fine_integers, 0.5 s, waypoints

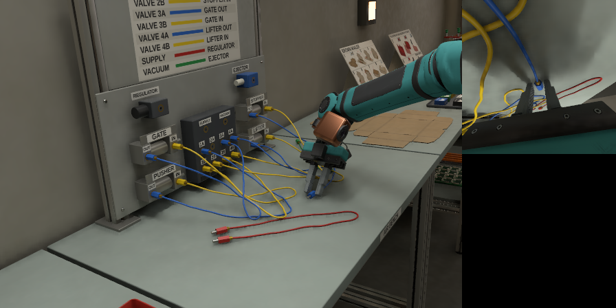R 679 165 17, -31 53 -79, -86 -51 0, 22. Camera -236 702 472, 90 -31 -31, -35 -93 -7
67861,16455,1666,-23449,13354,8028,2169

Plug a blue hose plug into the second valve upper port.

67877,16535,3925,-23071,13834,7929,0
